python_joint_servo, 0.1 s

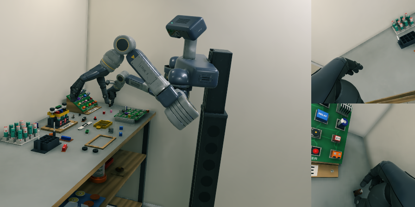R joints 75 60 -60 67 34 -69 28, 497 -620 27, 0 0 -100, 69 -73 0, 11, tips 15 28 124, 15 65 125, 6 44 74, -10 40 66, -21 39 60. L joints 90 96 -46 95 96 -97 9, 394 427 330, 0 0 -100, -100 0 0, 96, tips 15 12 123, 21 -106 124, 4 -106 125, -13 -107 122, -28 -104 102. Torso joints 517. Base. Camera 133 1589 650, 2 -97 -26, -100 -5 9
right.servo_j([1.312, 1.053, -1.052, 1.176, 0.587, -1.203, 0.488])
right.gripper.move(0.011)
right.move_thumb(0.015, 0.028, 0.124)
right.move_index(0.015, 0.065, 0.125)
right.move_middle(0.006, 0.044, 0.074)
right.move_ring(-0.010, 0.040, 0.066)
right.move_little(-0.021, 0.039, 0.060)
left.servo_j([1.569, 1.680, -0.797, 1.652, 1.669, -1.688, 0.160])
left.gripper.move(0.096)
left.move_thumb(0.015, 0.012, 0.123)
left.move_index(0.021, -0.106, 0.124)
left.move_middle(0.004, -0.106, 0.125)
left.move_ring(-0.013, -0.107, 0.122)
left.move_little(-0.028, -0.104, 0.102)
torso.move(0.517)
base.move(0.000, 0.000, 0.000)

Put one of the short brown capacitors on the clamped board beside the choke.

right.servo_j([1.309, 1.046, -1.053, 1.169, 0.580, -1.192, 0.489])
right.move_thumb(0.015, 0.027, 0.124)
right.move_index(0.015, 0.066, 0.125)
